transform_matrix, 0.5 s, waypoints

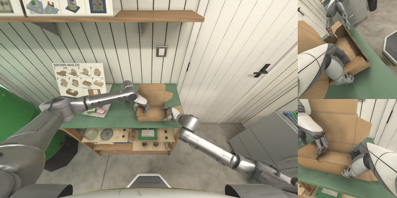R 536 -109 51, 12 53 -84, 99 -7 10, 69, tips 15 32 137, 25 118 131, 6 117 132, -13 123 127. L 591 67 49, -1 23 -97, -5 97 23, 46, tips 14 -20 134, 25 -80 135, 7 -83 136, -11 -77 132. Base. Head 0 48. Camera 133 0 695, 67 0 -74, 0 -100 0
right matrix: 0.009 0.993 0.121 0.536 0.842 -0.073 0.535 -0.109 0.540 0.097 -0.836 0.051; gripper: 0.069; thumb: 0.015 0.032 0.137; index: 0.025 0.118 0.131; middle: 0.006 0.117 0.132; ring: -0.013 0.123 0.127
left matrix: -0.999 -0.050 -0.010 0.591 -0.051 0.972 0.228 0.067 -0.002 0.228 -0.974 0.049; gripper: 0.046; thumb: 0.014 -0.020 0.134; index: 0.025 -0.080 0.135; middle: 0.007 -0.083 0.136; ring: -0.011 -0.077 0.132
base: 0.000 0.000 0.000
head: 0.000 0.837

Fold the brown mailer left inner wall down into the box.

right matrix: 0.014 0.994 0.112 0.536 0.838 -0.072 0.541 -0.108 0.546 0.086 -0.833 0.049; thumb: 0.016 0.035 0.136; middle: -0.004 0.121 0.131; ring: -0.004 0.111 0.130
left matrix: -0.999 -0.050 -0.010 0.591 -0.051 0.972 0.228 0.072 -0.002 0.228 -0.974 0.044; gripper: 0.024; thumb: 0.015 -0.035 0.132; index: 0.025 -0.071 0.134; middle: 0.006 -0.078 0.135; ring: -0.011 -0.075 0.131
base: 0.000 0.000 -0.001
